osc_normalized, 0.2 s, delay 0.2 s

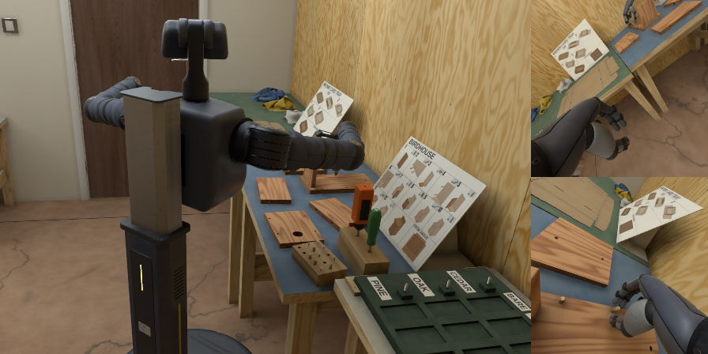R 746 -143 45, 0 0 -100, 90 43 0, 17, tips 15 31 124, 24 63 125, 6 63 125, -10 40 66, -22 39 60. L 498 586 107, 0 0 -100, -71 70 0, 17, tips 15 -31 124, 24 -63 125, 6 -63 125, -10 -40 66, -21 -39 59. Base. Camera -880 -794 723, 79 48 -39, 54 -84 6

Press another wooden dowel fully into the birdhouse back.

[0.069, 0.025, 0.010, 0.000, 0.000, 0.000, 0.64, 0.000, 0.000, 0.000, 0.000, 0.000, 0.000, 0.000, 0.000, 0.000, 0.000, 0.000, 0.000, 0.000, 0.000, 0.000, 0.000, 0.000, 0.000, 0.000, 0.000, 0.000, 0.63, 0.000, 0.000, 0.000, 0.000, 0.000, 0.000, 0.000, 0.000, 0.000, 0.000, 0.000, 0.000, 0.000, 0.000, 0.000, 0.000, 0.000, 0.000]
